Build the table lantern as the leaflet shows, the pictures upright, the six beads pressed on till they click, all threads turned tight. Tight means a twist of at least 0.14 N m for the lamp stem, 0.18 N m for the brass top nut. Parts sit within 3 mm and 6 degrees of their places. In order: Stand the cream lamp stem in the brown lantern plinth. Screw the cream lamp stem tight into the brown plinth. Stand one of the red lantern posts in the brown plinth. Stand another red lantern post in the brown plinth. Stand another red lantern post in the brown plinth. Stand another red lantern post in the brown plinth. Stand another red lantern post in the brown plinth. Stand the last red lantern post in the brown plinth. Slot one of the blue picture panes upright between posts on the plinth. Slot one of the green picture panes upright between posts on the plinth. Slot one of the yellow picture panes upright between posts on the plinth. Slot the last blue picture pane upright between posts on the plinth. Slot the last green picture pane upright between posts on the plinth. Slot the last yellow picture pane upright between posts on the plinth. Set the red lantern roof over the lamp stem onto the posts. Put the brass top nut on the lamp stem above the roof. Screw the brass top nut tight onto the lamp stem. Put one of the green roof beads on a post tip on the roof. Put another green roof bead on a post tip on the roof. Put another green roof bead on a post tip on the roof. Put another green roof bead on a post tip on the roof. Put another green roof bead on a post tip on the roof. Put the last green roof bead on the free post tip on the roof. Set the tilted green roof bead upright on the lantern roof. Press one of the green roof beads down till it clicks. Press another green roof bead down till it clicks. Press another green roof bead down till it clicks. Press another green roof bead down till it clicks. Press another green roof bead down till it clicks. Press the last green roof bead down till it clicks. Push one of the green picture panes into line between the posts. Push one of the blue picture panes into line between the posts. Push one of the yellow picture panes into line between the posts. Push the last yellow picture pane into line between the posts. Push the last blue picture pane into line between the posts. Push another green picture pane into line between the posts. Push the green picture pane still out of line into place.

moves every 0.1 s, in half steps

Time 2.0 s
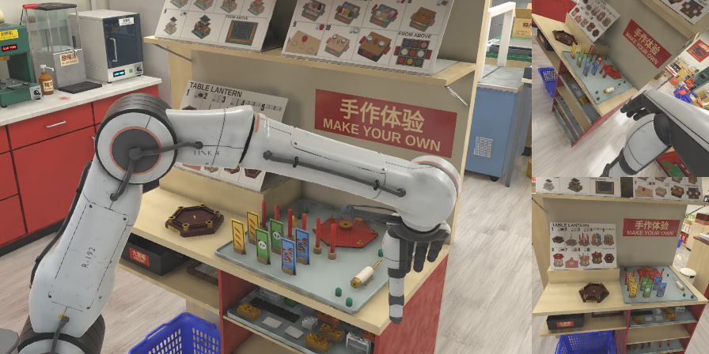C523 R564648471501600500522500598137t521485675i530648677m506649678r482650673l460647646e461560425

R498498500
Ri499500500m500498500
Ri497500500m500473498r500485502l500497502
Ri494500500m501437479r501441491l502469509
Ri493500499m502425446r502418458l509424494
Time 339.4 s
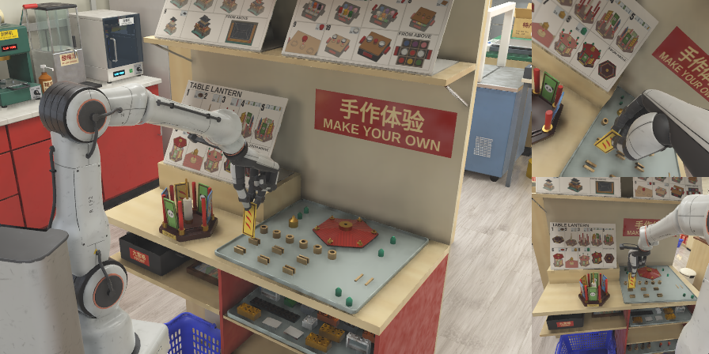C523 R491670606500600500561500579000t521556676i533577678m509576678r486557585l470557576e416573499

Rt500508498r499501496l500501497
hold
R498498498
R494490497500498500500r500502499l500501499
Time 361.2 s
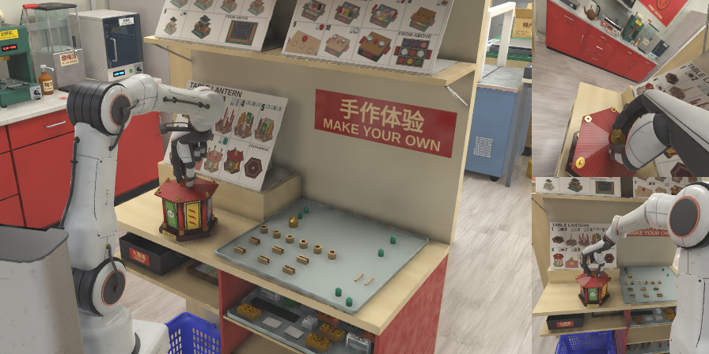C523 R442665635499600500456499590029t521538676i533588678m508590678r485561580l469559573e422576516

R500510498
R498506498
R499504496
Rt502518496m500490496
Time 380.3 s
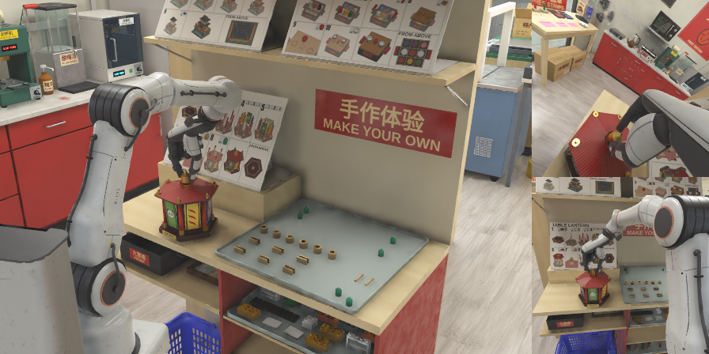C523 R442660635499600499425500567012t521543676i522589678m509564589r486561579l469559572e427580526

R497500495502564498500
R496500497502564498500t503515496
R496500497502562498500
R497500495500558498500
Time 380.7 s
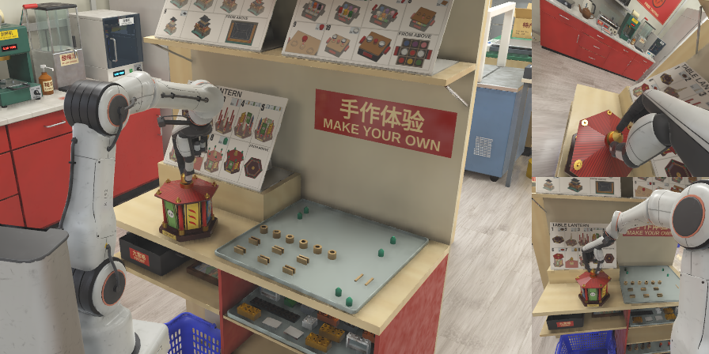C523 R442660635499600500465500594012t521543676i522589678m509564589r486561579l469559572e420575513

R497500495501554496500
R497502495501552496500
R497502495500548498500
R496502497500546498500
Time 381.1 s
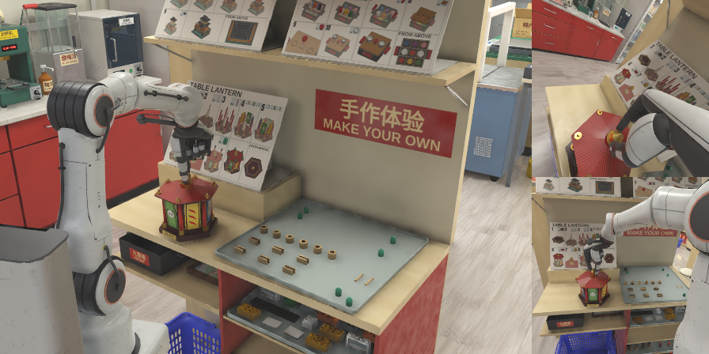C523 R442660635499600501504499600012t521544676i522589678m509564589r486561579l469559572e416574505

R496502497498544498500
R496502497498544498500
R496502497498542498500
R496502497498542498500
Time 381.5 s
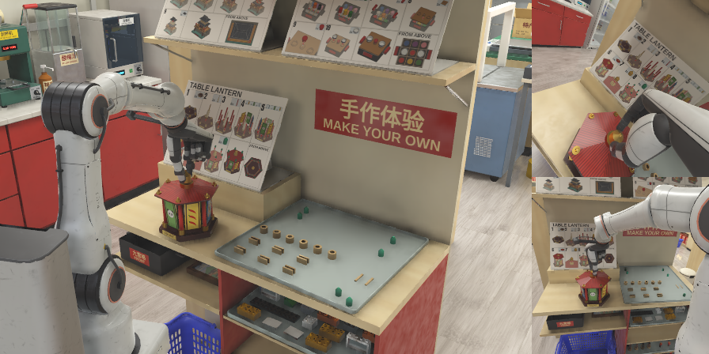C523 R442660635499600501537499593012t521544676i522589678m509564589r486561579l469559572e414574503

R496502497498544498500
R496502497498544498500t504514496
R496502499498548498500
R496500499498552498500
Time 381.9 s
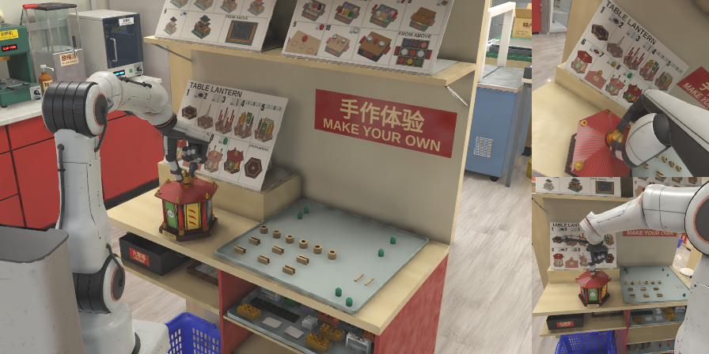C523 R442660635499600502566499575012t521544676i522590678m509564589r486561579l469559572e414574505

R496500499496558497500
R496500499496562497500
R496500499498562498500
R496500499498562500500
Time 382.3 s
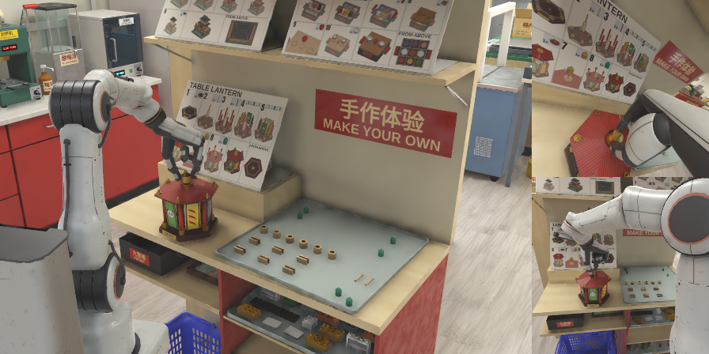C523 R442660635501600502593499538011t521545676i522590678m509564589r486561579l469559572e413576515

R496500501496562499500
R498500502496564499500
R498500502498564500500
R496500501498562500500
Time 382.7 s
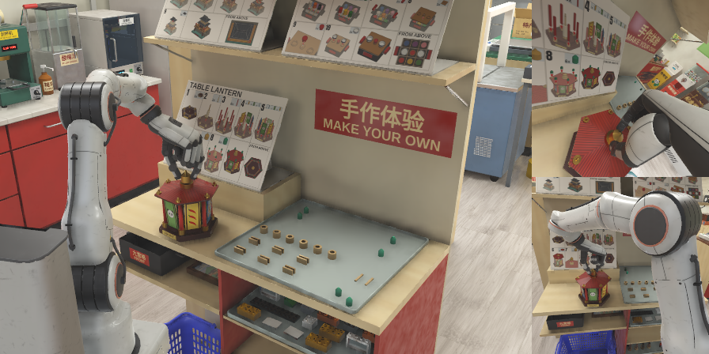C523 R442660635501600501600499490011t522545676i522590678m509564589r486561579l469559572e411581530

R496500501498562502500
R498500502498562502500t503510498i502488497
R498500502498554502500t501503499i501496499
R498500502498544502500t500499500i500500499
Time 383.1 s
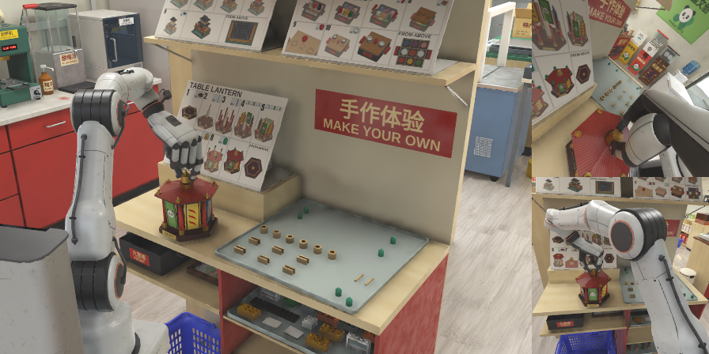C523 R442660635501600500586499448012t522545676i522592678m509564589r486561579l469559572e412589545

R498502500498526500500t500498500i500500499
Rt500497500i500500499
Rt500497500i500501500
R498498498500500502500t500496500i500502500
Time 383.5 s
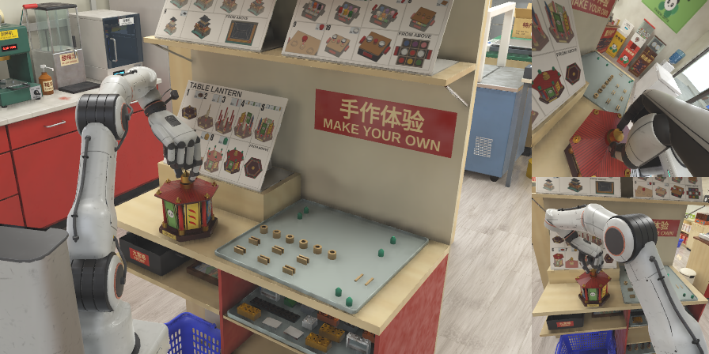C523 R442661635501600500579499439016t522542676i521595678m509564589r486561579l469559572e412591549

R500498498500498502500
R500498498500486500500
R501498496500472500500
R501496496500454500500
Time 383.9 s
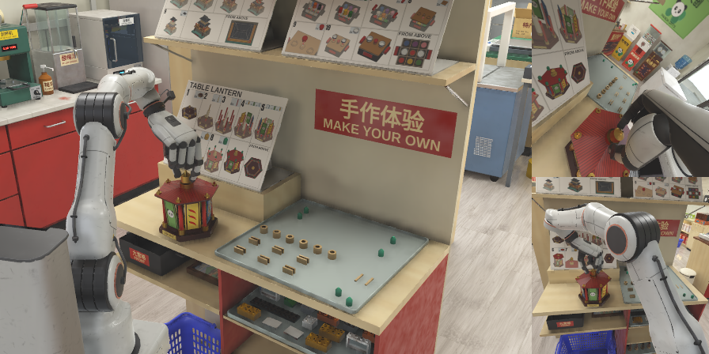C523 R441661635501600499585499448020t521539676i521596678m509564589r486561579l469559572e412589546

R503498496502438500500i500499500
R501498494502424500500t500499500m500498507r500499502l500500503
R499498494502416502500m500497510r500497509l500499505
R501496494502414502500m500497507r500498506l502495506
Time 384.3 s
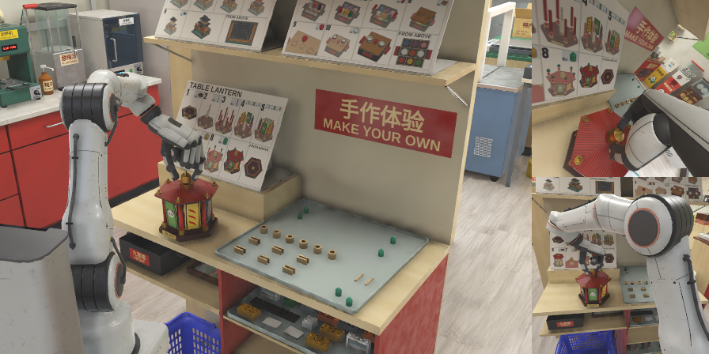C523 R441661635500600499600500500019t521539676i521596678m510562596r486559583l469559575e411580529

R503496494504414501500t500499501m499500508l501497507
R503498496504414501500r500497505l500500504
R503498496504414503500m499502505l500501504
R503498496504422503500m500501503r500499504
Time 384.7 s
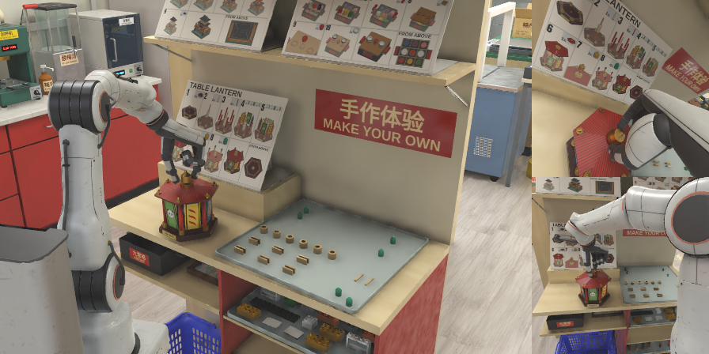C523 R442661635500600498579501562020t521538677i522596678m509561603r486556590l469556582e413575511

R503496496504434503500r500501502
R502496498504442501500r500501502l501499501
R502496498504448501500r500501502
R502498498502452502500
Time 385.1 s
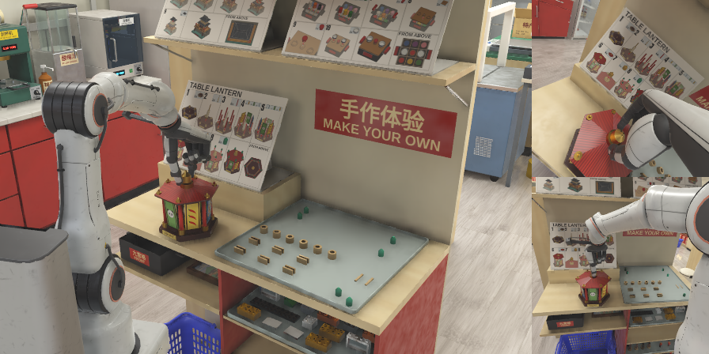C523 R442661635501600499543500590020t521538677i522596678m509562605r486557593l470555584e414574504

R502496498502454502500
R502496500502454502500
R502498498502454502500
R502498500502454502500
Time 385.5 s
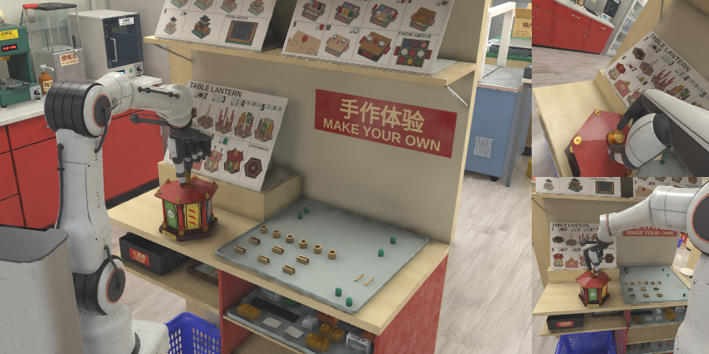C523 R442661635501600499509501600020t521538677i522596678m509562605r486557594l470555584e415574505

R500498500501452504500
R500498500501448504500
R502498500502444502500
R500498500502438502500
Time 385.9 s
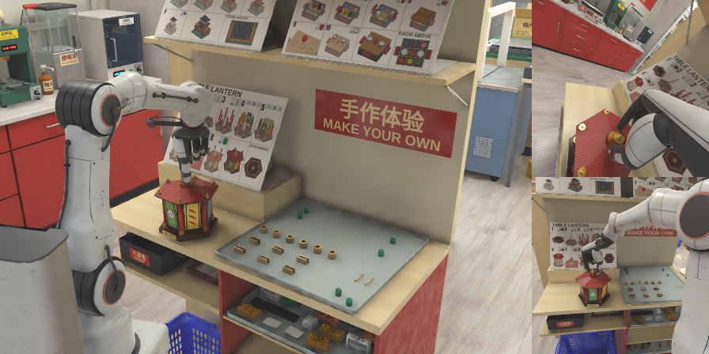C523 R442661635501600500470500595020t521538677i522596678m509562605r486557594l470555584e419575511

R500498498499434504500
R500498498499426504500
R500498500499418504500
R500500500497416504500
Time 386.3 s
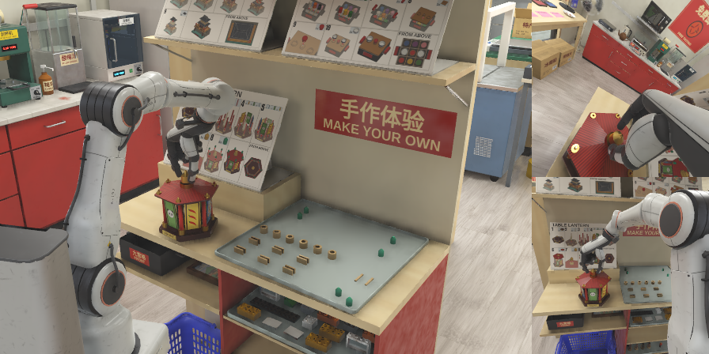C523 R442661635501600501423500564020t521538677i522596678m509562605r486557594l470555584e427580525

R500500500497420504500
R500500500498434502500
R500498498496454501500
R498498498496474501500
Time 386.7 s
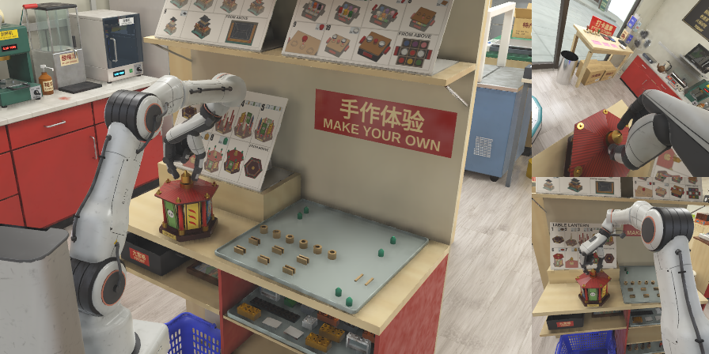C523 R442661635501600501402501520020t521538677i522596678m509562605r486557594l470555584e433588539

R498500498498492502500
hold
Rt500503500
Rt500506500i500496501
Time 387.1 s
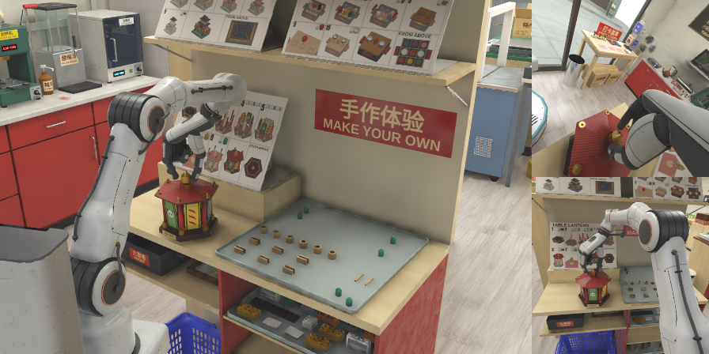C523 R442661635500600500401500516020t521538677i522596678m509562605r486557594l470555584e433589541

R500498498t500502500
Ri500495500
Rt500500499i500493499
Ri500493499
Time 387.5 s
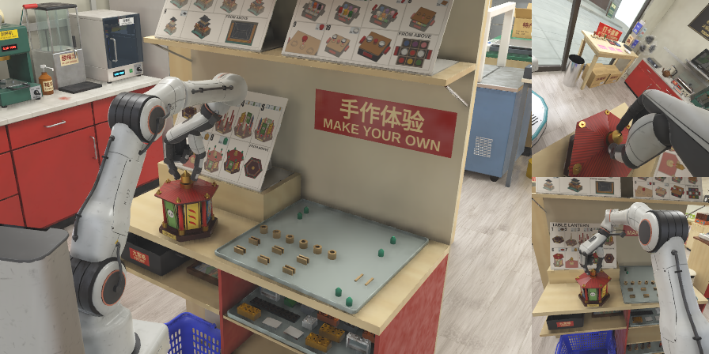C523 R442661635500600500401500517016t521539677i522590678m509562605r486557594l470555584e433589541

Ri500495500
Rt500503500i500499500
Rt501508498i501496498m500500498r500500498l500501499
Rt501512497i501492497m500499495r500500496l501500496
Rt501513497i501490497m500500495r500500496l501501496
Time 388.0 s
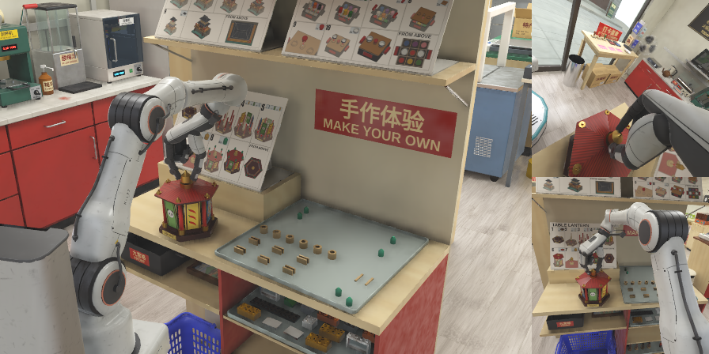C523 R442661635500600500401500517013t521540676i522587678m509562603r486557591l470556583e433589541

Rm500500495r500500496l501501496
Rm500500496r500500496l501501496
Rm500500496r500500496
Rm500500496r499501496l500501497
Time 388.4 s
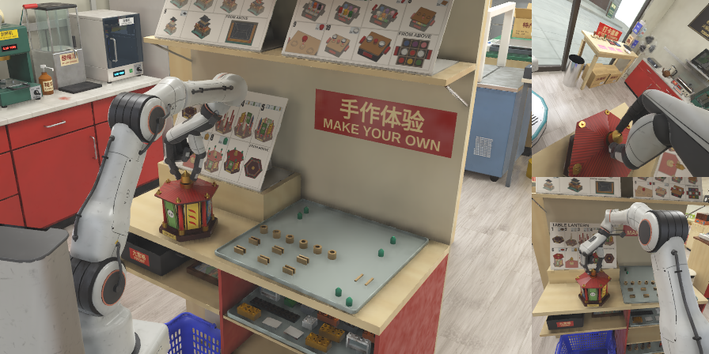C523 R442661635500600500401500517013t521541676i522587678m509562597r487557586l471557577e433589541

Rm500500496r499501496l500501497
R500498498500512500500m500500496r500501496l500501497
R500498498500526500500m500500496r500501497l500501497
R500498498500542500500
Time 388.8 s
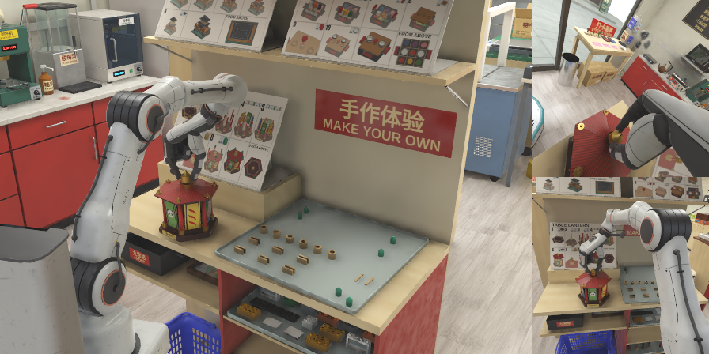C523 R442661635500600500403500526013t521541676i522587678m509562592r486558581l470558573e433588539

R500498498500558500500m500501497r499502499l500501499
R499498496500570498500
R499498496502574498500
R498498498502576498500t503511498m500501500r500502499
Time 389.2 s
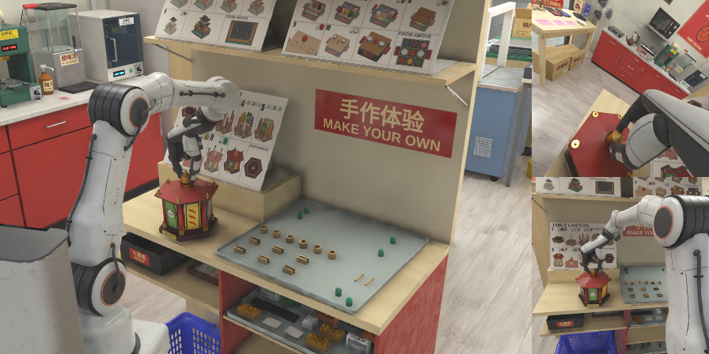C523 R442661635500600499427501569013t519541676i522587678m509563589r486559580l469559573e427580525

R498498498502576498500
R499498496503570496500
R499500496503564496500
R496500497503558496500
